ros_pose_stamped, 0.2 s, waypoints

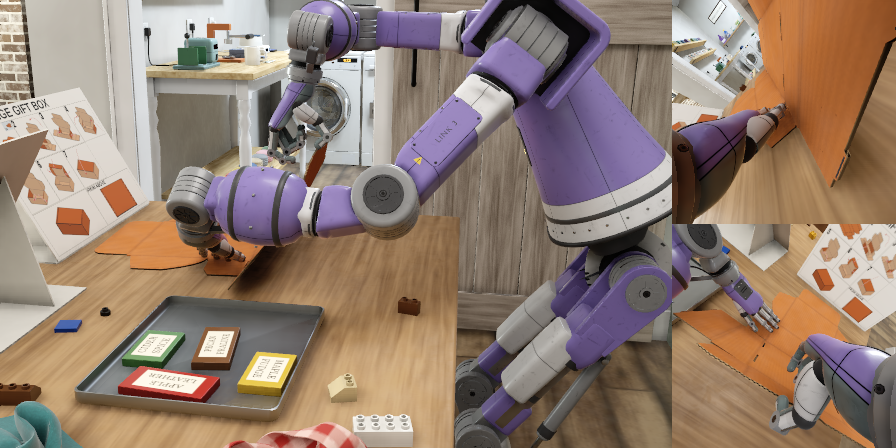R 423 40 965, -47 -2 -88, 88 4 -47, 24, tips 16 20 105, 16 76 108, 6 43 74, -10 40 66. L 568 207 765, 16 -2 -99, -6 100 -3, 30, tips 55 -104 74, 27 -144 97, 4 -154 101, -18 -145 98. Base. Camera 164 1383 1248, 15 -95 -29, -99 -16 1
right_pose: {position: {x: 0.4230, y: 0.0395, z: 0.9654}, orientation: {x: -0.672, y: -0.700, z: 0.174, w: 0.169}}
right_gripper: {position: 0.0244}
right_thumb: {thumb_x: 0.0155, thumb_y: 0.0203, thumb_z: 0.1051}
right_index: {index_x: 0.0161, index_y: 0.0761, index_z: 0.1077}
right_middle: {middle_x: 0.0060, middle_y: 0.0433, middle_z: 0.0743}
right_ring: {ring_x: -0.0099, ring_y: 0.0402, ring_z: 0.0660}
left_pose: {position: {x: 0.5679, y: 0.2070, z: 0.7653}, orientation: {x: -0.031, y: 0.996, z: -0.012, w: 0.079}}
left_gripper: {position: 0.0300}
left_thumb: {thumb_x: 0.0554, thumb_y: -0.1037, thumb_z: 0.0744}
left_index: {index_x: 0.0267, index_y: -0.1436, index_z: 0.0966}
left_middle: {middle_x: 0.0037, middle_y: -0.1539, middle_z: 0.1015}
left_ring: {ring_x: -0.0182, ring_y: -0.1450, ring_z: 0.0979}
base: {forward: 0.0000, left: 0.0000, turn_left: 0.000}

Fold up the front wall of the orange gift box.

right_pose: {position: {x: 0.4611, y: 0.0416, z: 0.9786}, orientation: {x: -0.663, y: -0.690, z: 0.210, w: 0.201}}
right_gripper: {position: 0.0232}
right_thumb: {thumb_x: 0.0164, thumb_y: 0.0206, thumb_z: 0.1042}
right_index: {index_x: 0.0161, index_y: 0.0755, index_z: 0.1075}
right_middle: {middle_x: 0.0060, middle_y: 0.0433, middle_z: 0.0744}
right_ring: {ring_x: -0.0099, ring_y: 0.0400, ring_z: 0.0665}
left_pose: {position: {x: 0.5628, y: 0.2100, z: 0.7508}, orientation: {x: -0.016, y: 0.997, z: 0.027, w: 0.069}}
left_gripper: {position: 0.0149}
left_index: {index_x: 0.0284, index_y: -0.1385, index_z: 0.1019}
left_middle: {middle_x: 0.0154, middle_y: -0.1355, middle_z: 0.1177}
left_ring: {ring_x: -0.0175, ring_y: -0.1444, ring_z: 0.0979}
base: {forward: -0.0002, left: 0.0000, turn_left: 0.000}
